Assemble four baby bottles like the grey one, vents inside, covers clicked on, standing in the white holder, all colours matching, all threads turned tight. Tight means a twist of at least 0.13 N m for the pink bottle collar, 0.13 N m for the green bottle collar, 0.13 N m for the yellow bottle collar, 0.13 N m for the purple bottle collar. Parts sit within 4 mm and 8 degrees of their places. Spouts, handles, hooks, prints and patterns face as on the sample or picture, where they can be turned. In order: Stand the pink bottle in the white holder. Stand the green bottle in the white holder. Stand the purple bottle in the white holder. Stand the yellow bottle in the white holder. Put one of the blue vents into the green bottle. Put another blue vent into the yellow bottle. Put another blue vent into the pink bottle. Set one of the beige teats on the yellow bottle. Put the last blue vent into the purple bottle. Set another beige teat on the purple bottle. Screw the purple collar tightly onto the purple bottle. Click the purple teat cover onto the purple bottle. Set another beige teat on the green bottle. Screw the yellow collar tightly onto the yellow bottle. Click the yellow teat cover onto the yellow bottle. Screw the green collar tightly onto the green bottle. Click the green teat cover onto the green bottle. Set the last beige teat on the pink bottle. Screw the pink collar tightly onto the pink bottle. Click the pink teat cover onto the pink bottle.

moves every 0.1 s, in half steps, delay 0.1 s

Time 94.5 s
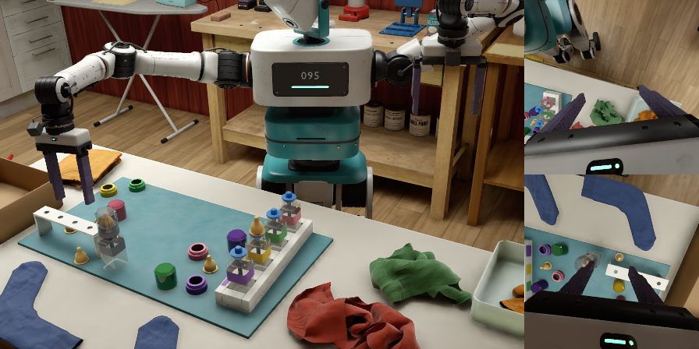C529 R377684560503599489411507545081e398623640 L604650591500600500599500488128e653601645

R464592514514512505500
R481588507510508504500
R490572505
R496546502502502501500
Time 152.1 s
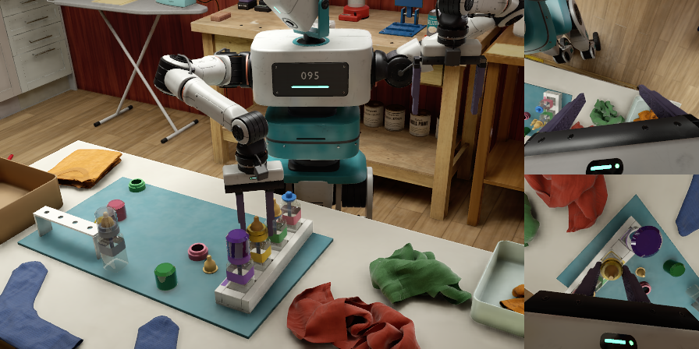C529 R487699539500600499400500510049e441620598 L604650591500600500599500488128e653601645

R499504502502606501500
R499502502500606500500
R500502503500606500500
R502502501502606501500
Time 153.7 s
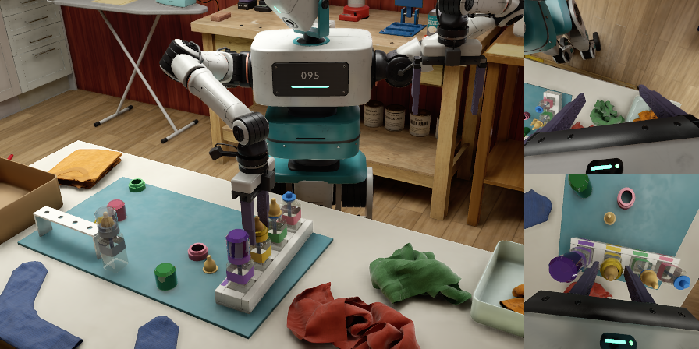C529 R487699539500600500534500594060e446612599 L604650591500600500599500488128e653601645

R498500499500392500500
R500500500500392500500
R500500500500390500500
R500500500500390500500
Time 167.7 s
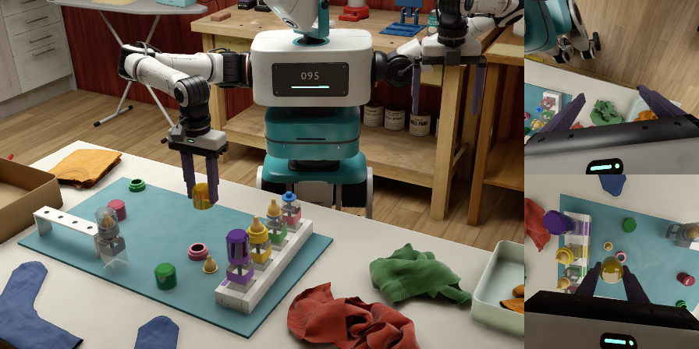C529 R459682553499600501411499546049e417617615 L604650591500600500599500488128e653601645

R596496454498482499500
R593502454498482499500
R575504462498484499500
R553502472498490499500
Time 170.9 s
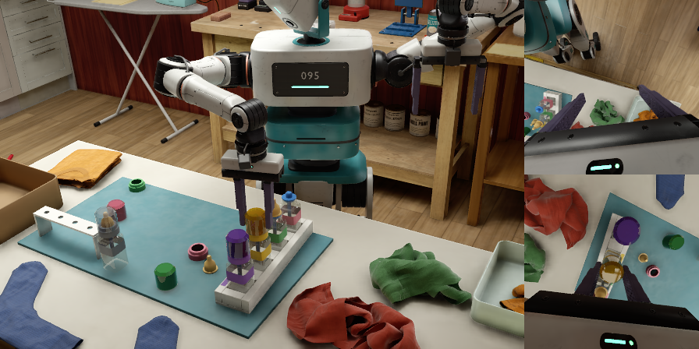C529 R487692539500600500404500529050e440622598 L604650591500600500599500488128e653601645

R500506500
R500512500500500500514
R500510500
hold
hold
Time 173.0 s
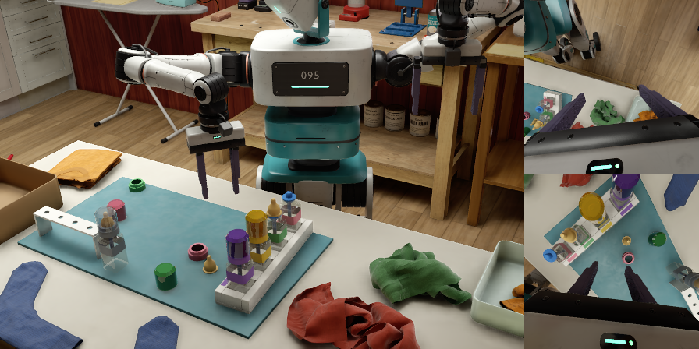C529 R464686567500600499404500472064e412620618 L604650591500600500599500488128e653601645

R434530578502466501500
R436530579502466501500
R436530579502468501500
R434528578503468500500
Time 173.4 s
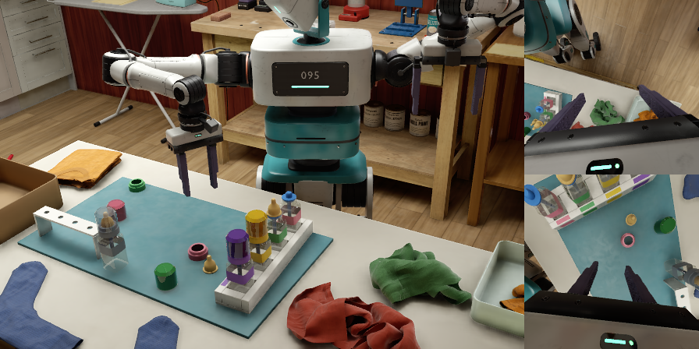C529 R450693584500600499414500449064e399627636 L604650591500600500599500488128e653601645

R434528578503466500500
R434530578502466501500
R434530578502466501500
R434530578502466501500
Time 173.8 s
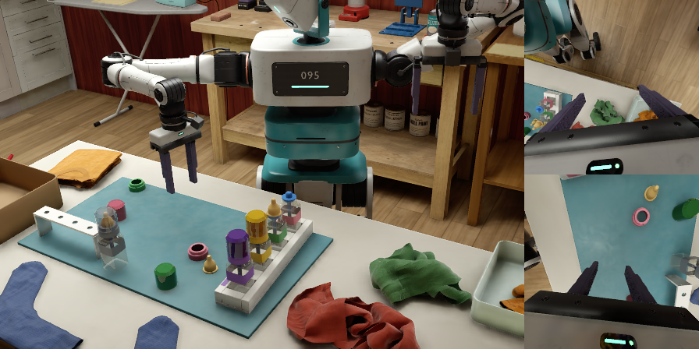C529 R435700601500600499430500429064e391636659 L604650591500600500599500488128e653601645

R434528578500466500500
R434528578500466500500e522552615
R434530578502468501500e531552607
R436530577502468501500e541548602
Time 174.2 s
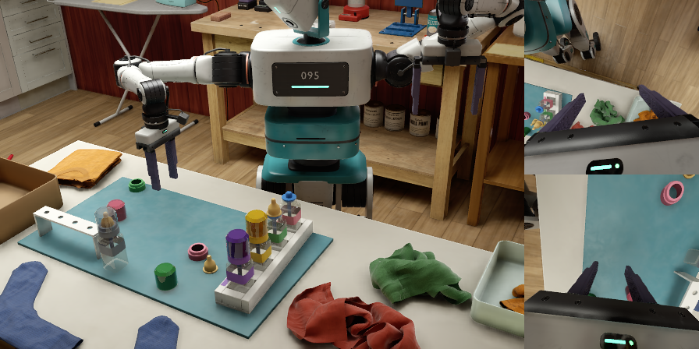C529 R419707621500600499453499412064e395650692 L604650591500600500599500488128e653601645

R436530579502466501500
R436530579502466501500
R434528578502466501500
R436528577502466501500
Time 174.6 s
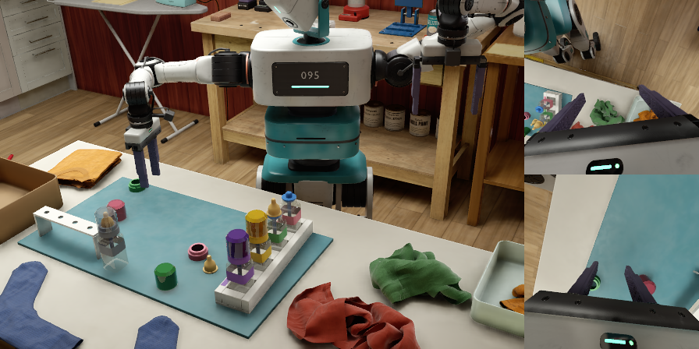C529 R407713636501600499473499404064e404656708 L604650591500600500599500488128e653601645

R440528572502468501500e546484559
R450522557502474501500
R463514542502480501500
R480508523
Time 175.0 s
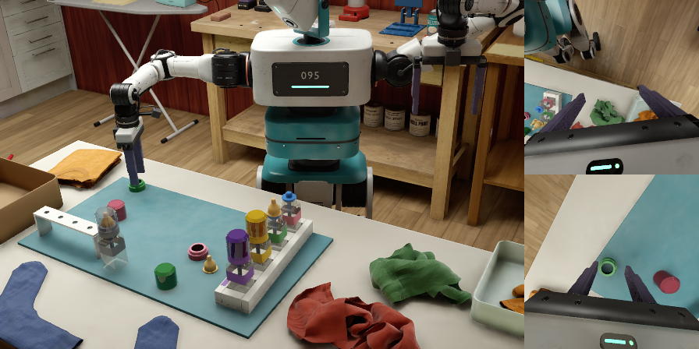C529 R394718651501600500496500400064e415654723 L604650591500600500599500488128e653601645

hold
hold
hold
hold
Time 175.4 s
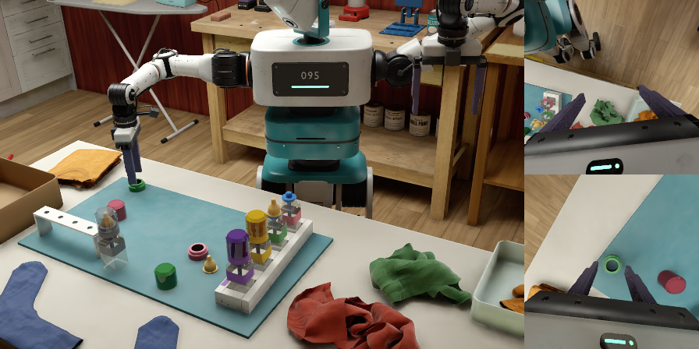C529 R393719652500600500497500400064e416654723 L604650591500600500599500488128e653601645

R501518498
R501538498
R500540500e501510498
R500530500
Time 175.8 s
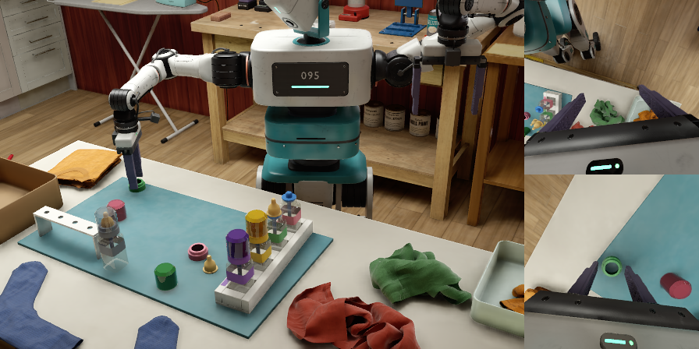C529 R393725652500600501497501400064e416655723 L604650591500600500599500488128e653601645

R500516500
R500506500
hold
R500500500500500500482
hold
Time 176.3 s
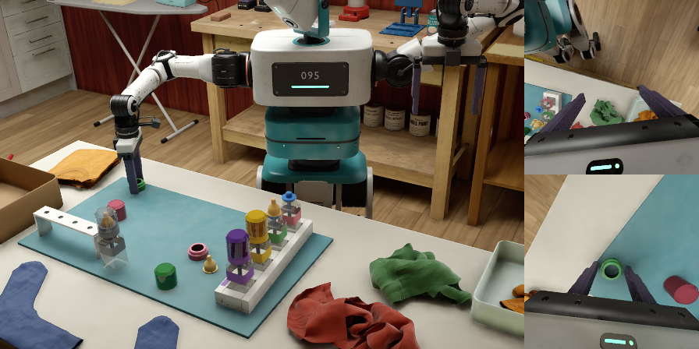C529 R393727652500600500497500400064e416655723 L604650591500600500599500488128e653601645

hold
hold
hold
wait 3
R501476498500494500500
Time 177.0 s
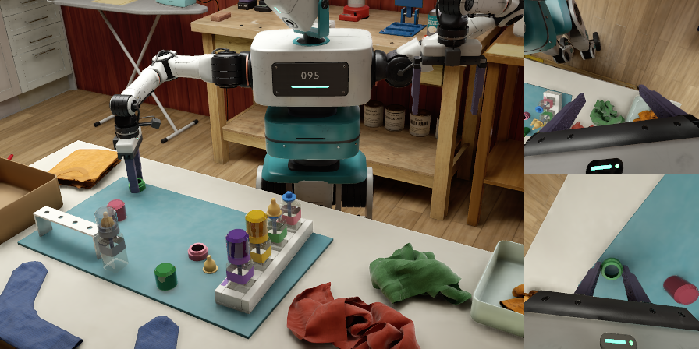C529 R393727652500600500497500400050e416655723 L604650591500600500599500488128e653601645

R507450492500488500500
R524432479500480500500e486496488
R542426465500472500500e476498476
R556438448500468500500e460488460
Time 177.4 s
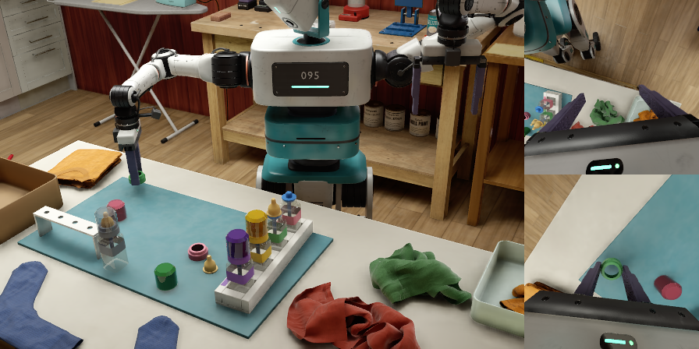C529 R397715648500600500509500400050e413654721 L604650591500600500599500488128e653601645

R568454437501468498500e448466450
R576464431501468498500
R580468429500468497500
R578470430498468499500
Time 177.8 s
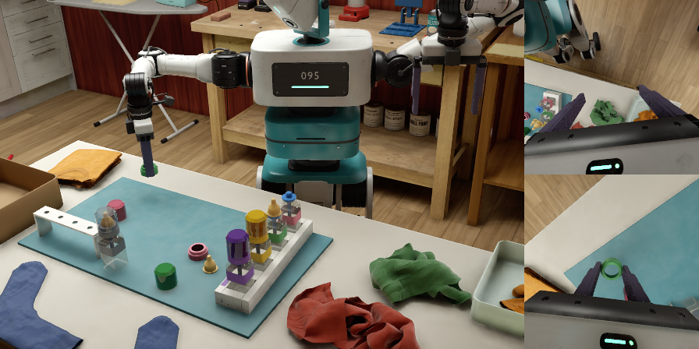C529 R412705635499600501533501406050e401647706 L604650591500600500599500488128e653601645

R578470430498468499500
R578470430498468499500
R578470430498468499500
R576470431500468497500
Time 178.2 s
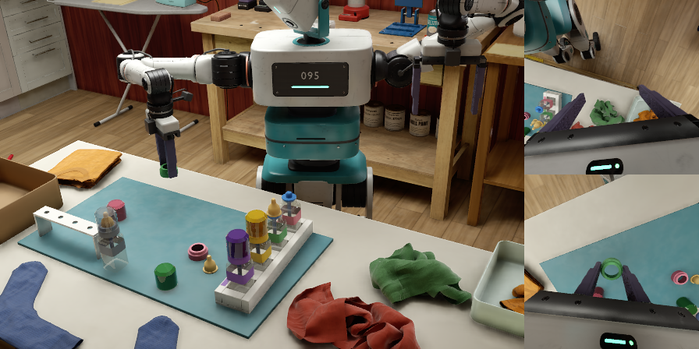C529 R427699621499600500552501415050e393644687 L604650591500600500599500488128e653601645

R578468430500468497500
R578468430498468499500e507464373
R578470430498468499500
R576470431498468499500
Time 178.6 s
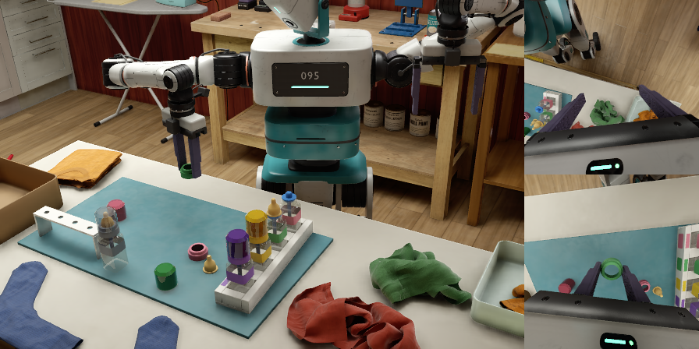C529 R444693606500600501571500430050e391637658 L604650591500600500599500488128e653601645

R579470431498468499500
R578472430498468499500
R578476430500468500500e557468401
R579480428498468499500
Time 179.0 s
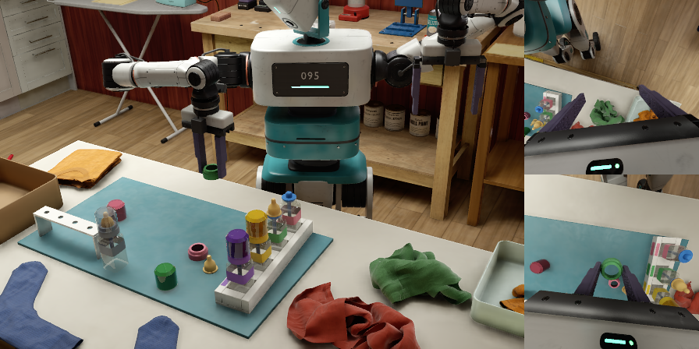C529 R461686591500600501586500449050e400630633 L604650591500600500599500488128e653601645

R580484427498468499500
R580492429498468499500
R579496428497468500500
R579500428497470500500
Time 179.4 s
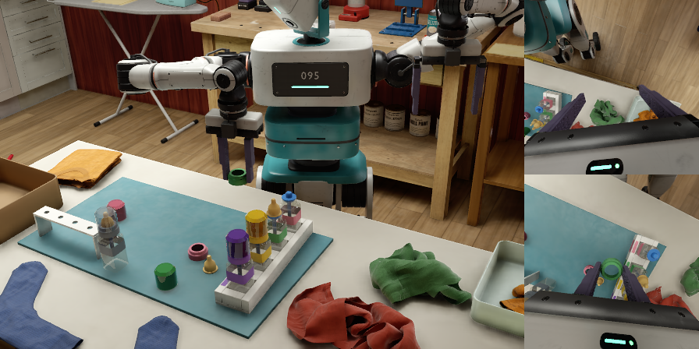C529 R479683575500600501596501472050e415626613 L604650591500600500599500488128e653601645

R576504431498470499500
R561504442497476497500
R543502457497482497500
R521502479
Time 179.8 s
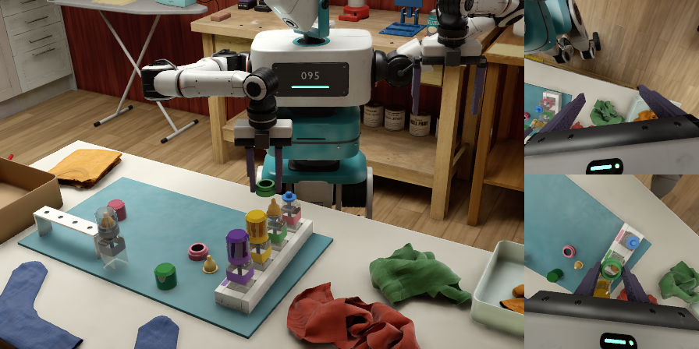C529 R495683561500600501600500493050e432626601 L604650591500600500599500488128e653601645

hold
R498500499499500502500
hold
hold
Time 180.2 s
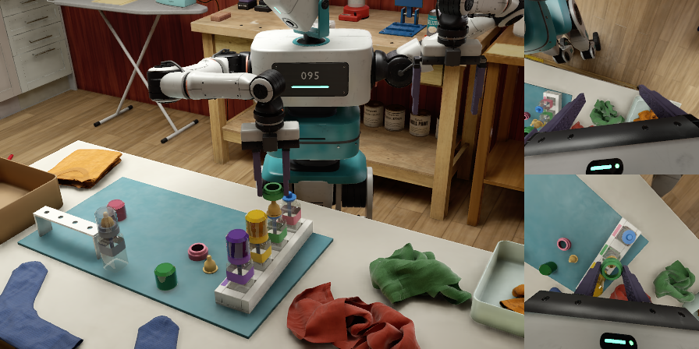C529 R497683558500600500600500497050e435626599 L604650591500600500599500488128e653601645

R499520502
R499542502e496512499
R500552500
R500548500
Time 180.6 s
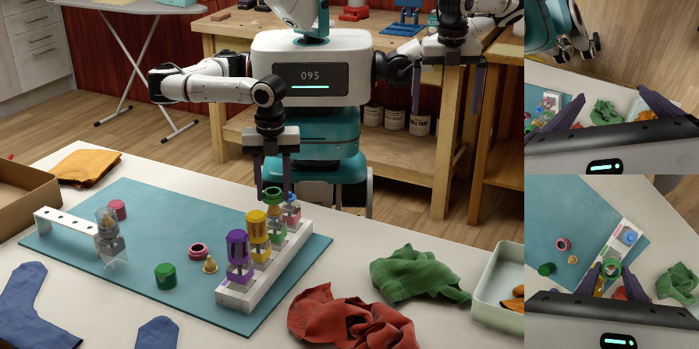C529 R497689558499600500600501497050e435628599 L604650591500600500599500488128e653601645

R500538500
R500526500
R500520500
R500518500
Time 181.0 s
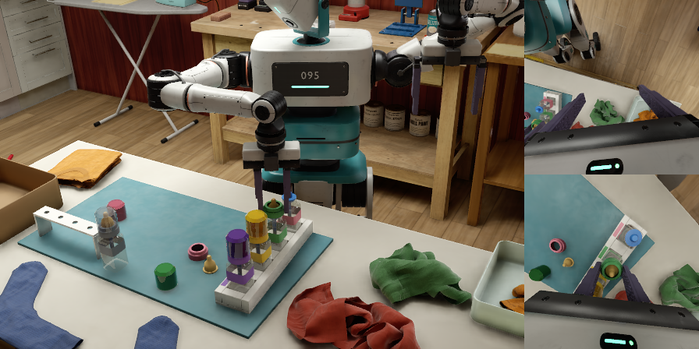C529 R497696558500600500600500497050e434631598 L604650591500600500599500488128e653601645

R500512500
hold
hold
R500502500500546500500
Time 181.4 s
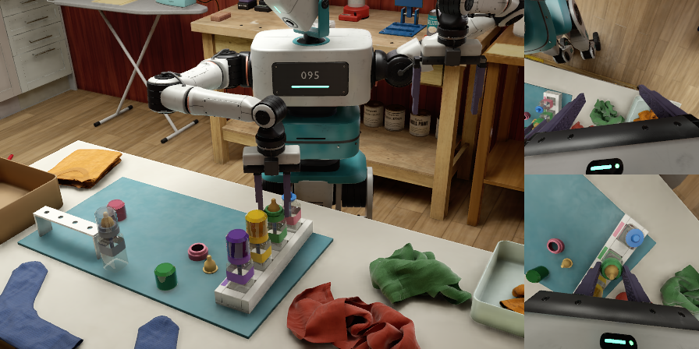C529 R497698558500600500600500497050e434632598 L604650591500600500599500488128e653601645

R500502500500592500500
R500502500500608500500
R500502500500608500500
R500502500500608500500e502488501
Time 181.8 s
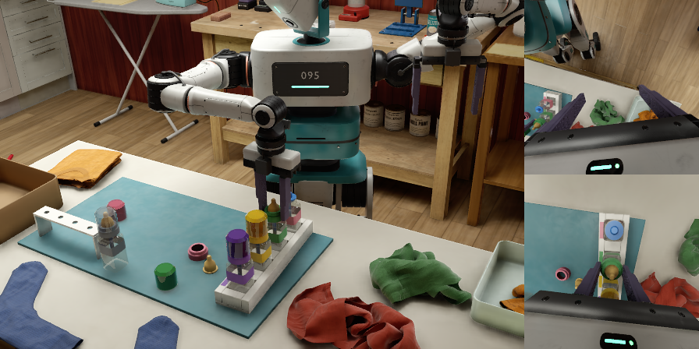C529 R497698558500600500578500438050e434632598 L604650591500600500599500488128e653601645

R500502500500608500500
R500502500500610500500
R500502500500610500500
R500502500500610500500
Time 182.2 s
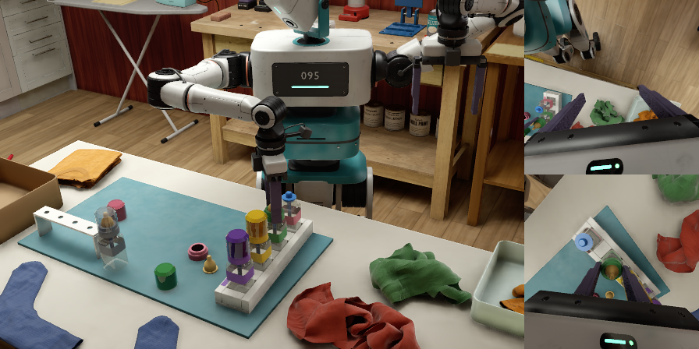C529 R497698558500600500507500400050e434630599 L604650591500600500599500488128e653601645

R500502500500608500500
R500504500500608500500
R500504500500610500500e500486503
R500504500500610500500
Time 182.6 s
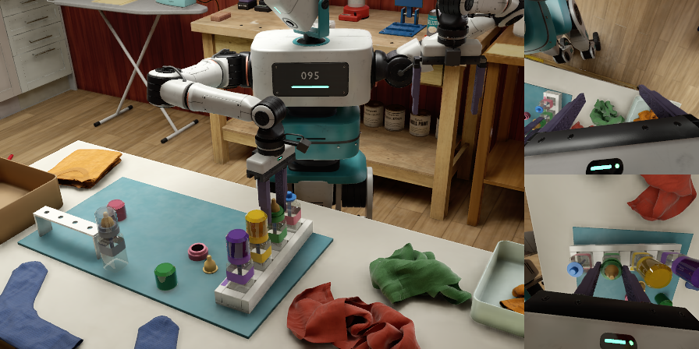C529 R497698558500600500432500427050e434629599 L604650591500600500599500488128e653601645

R500504500500608500500
R500504500500608500500
R500504500500610500500
R500504500500610500500
